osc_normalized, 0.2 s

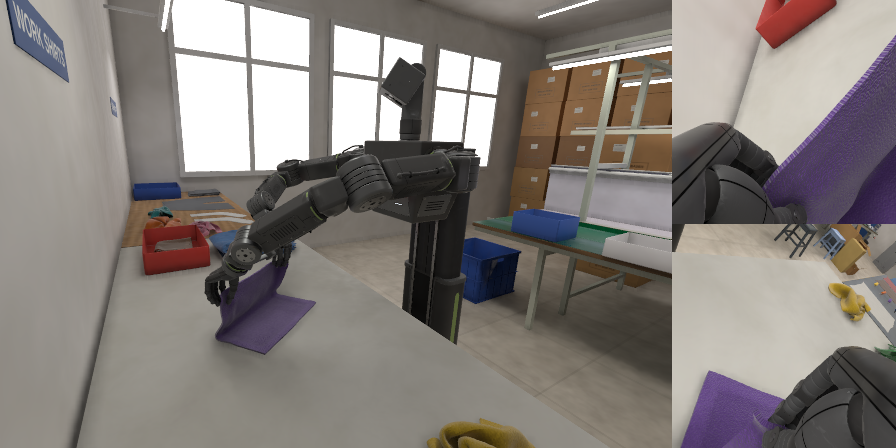R 412 -154 137, 1 -3 -100, -31 95 -3, 0, tips 13 35 104, 15 46 106, 3 43 105, -11 39 103, -23 40 92. L 616 -19 114, 2 -3 -100, -46 89 -3, 0, tips 14 -35 103, 17 -47 104, 3 -48 104, -10 -43 102, -23 -45 92. Base. Camera 761 780 514, -49 -84 -24, -87 50 3

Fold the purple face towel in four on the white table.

[-0.043, 0.042, -0.055, -0.109, -0.041, 0.022, 1.00, 0.000, 0.000, 0.000, 0.000, 0.000, 0.000, 0.000, 0.000, 0.000, 0.000, 0.000, 0.000, 0.000, 0.000, 0.000, -0.048, 0.046, -0.056, -0.100, -0.053, 0.035, 1.00, 0.000, 0.000, 0.000, 0.000, 0.000, 0.000, 0.000, 0.000, 0.000, 0.000, 0.000, 0.000, 0.000, 0.000, 0.000, 0.000, 0.000, 0.000]
